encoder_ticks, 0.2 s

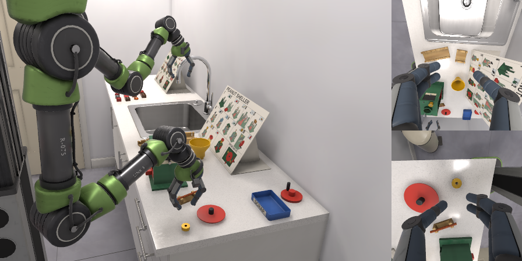R joints -28 -12 123 -15 -78 -156, 392 -79 89, -7 0 -100, -100 -4 7, 35, tips 0 -26 146, 12 26 146, -12 26 147. L joints 41 43 89 27 -100 148, 577 588 332, 0 0 -100, 100 -6 0, 62, tips 0 40 146, 12 -39 147, -12 -39 147. Torso joints 774. Base. Camera 115 -904 709, 32 86 -39, 94 -33 3
1729,1907,3450,1882,1161,278,35,0,-26,146,12,26,146,-12,26,147,2516,2535,3063,2359,915,3732,62,0,40,146,12,-39,147,-12,-39,147,774,0,0,2048

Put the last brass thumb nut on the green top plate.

1771,1870,3418,1897,1239,255,35,0,-26,145,12,26,147,-12,26,147,2516,2535,3061,2358,916,3731,62,0,41,145,12,-39,147,-12,-39,147,774,0,0,2048
